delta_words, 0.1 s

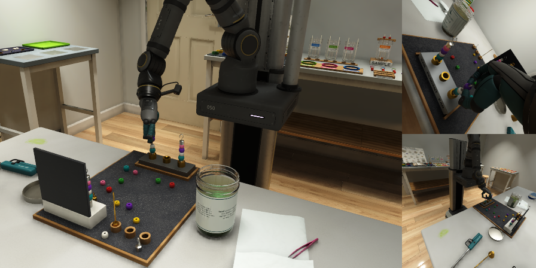R -118 379 808, 0 100 -5, -1 -5 -100, 5, tips 14 26 90, 15 50 92, 5 36 58. Base. Camera 1201, 2 40 92, 100 -4 0

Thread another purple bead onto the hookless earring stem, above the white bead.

R left 1 down 9 tipaway 0 open 2t500499500i500501500m500500501 B500500500
